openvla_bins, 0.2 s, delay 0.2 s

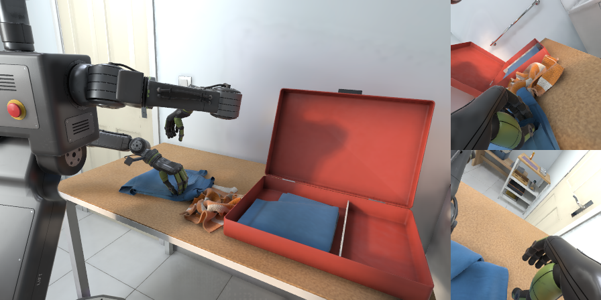R -221 -58 1152, -4 95 32, -79 -23 57, 49, tips 14 15 124, 21 79 125, 4 79 125, -13 79 122, -27 82 110. L -182 155 988, 29 94 20, -89 19 41, 6, tips 16 -39 123, 21 -59 125, 4 -60 125, -13 -59 122, -28 -59 109. Base. Camera 501, 4 -94 -33

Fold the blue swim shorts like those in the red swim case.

128 128 128 128 128 128 132 128 128 128 128 128 128 128 128 128 128 128 128 128 128 128 129 128 128 128 128 128 92 128 131 127 129 129 128 128 128 128 128 128 128 128 126 128 128 128 128
